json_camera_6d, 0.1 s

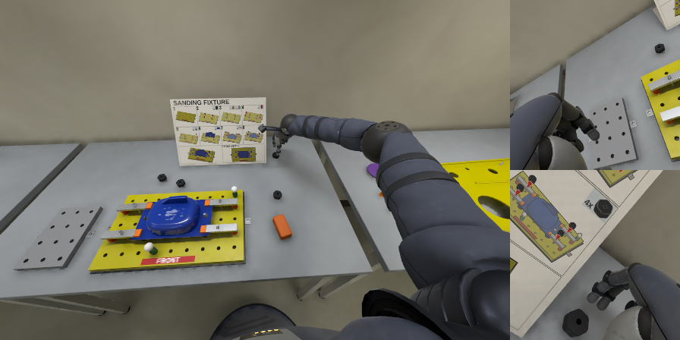R 107 -103 843, 0 70 71, -6 -71 70, 46, tips 15 17 124, 23 78 125, 6 77 125, -10 40 66, -21 39 60. L -529 126 290, 0 70 72, 32 68 -66, 20, tips 15 -23 124, 15 -71 125, 6 -43 74, -10 -40 66, -21 -39 60. Base. Head -14 46. Camera 599, 0 -69 -72
{"right": {"position": [0.107, -0.103, 0.843], "rotation": [-0.998, 0.041, -0.047, -0.062, -0.711, 0.700], "gripper": 0.046, "thumb": [0.015, 0.017, 0.124], "index": [0.023, 0.078, 0.125], "middle": [0.006, 0.077, 0.125], "ring": [-0.010, 0.040, 0.066], "little": [-0.021, 0.039, 0.060]}, "left": {"position": [-0.529, 0.126, 0.290], "rotation": [0.947, -0.233, 0.223, 0.323, 0.679, -0.659], "gripper": 0.020, "thumb": [0.015, -0.023, 0.124], "index": [0.015, -0.071, 0.125], "middle": [0.006, -0.043, 0.074], "ring": [-0.010, -0.040, 0.066], "little": [-0.021, -0.039, 0.060]}, "base": [0.000, 0.000, 0.000], "head": [-0.239, 0.804]}

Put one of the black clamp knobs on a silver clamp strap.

{"right": {"position": [0.106, -0.100, 0.858], "rotation": [-0.998, 0.041, -0.045, -0.060, -0.717, 0.694], "gripper": 0.046, "thumb": [0.015, 0.017, 0.124], "index": [0.023, 0.077, 0.125], "middle": [0.006, 0.077, 0.125], "ring": [-0.010, 0.040, 0.066], "little": [-0.021, 0.039, 0.060]}, "left": {"position": [-0.528, 0.127, 0.289], "rotation": [0.947, -0.233, 0.223, 0.322, 0.679, -0.659], "gripper": 0.020, "thumb": [0.015, -0.023, 0.124], "index": [0.015, -0.071, 0.125], "middle": [0.006, -0.044, 0.074], "ring": [-0.010, -0.040, 0.066], "little": [-0.021, -0.039, 0.060]}, "base": [0.000, 0.000, 0.000], "head": [-0.237, 0.805]}
